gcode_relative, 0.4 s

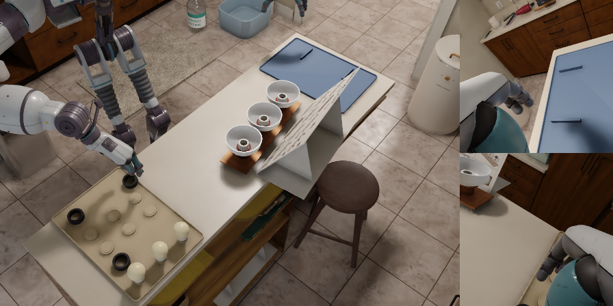R 647 -286 99, -4 15 -99, 93 36 1, 41, tips 21 16 154, 21 100 155, 9 54 93. L 382 613 194, 0 0 -100, -71 -71 0, 119, tips 22 22 148, 30 -138 149, 6 -138 150. Camera 1557 -551 1267, -50 38 -78, 60 80 0

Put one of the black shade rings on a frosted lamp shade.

T1 G91 G1 X0.9 Y-14.3 Z1.8 A1.3 B0.6 C-3.7 S41.0
T2 G91 G1 X-0.1 Y-0.1 Z0.0
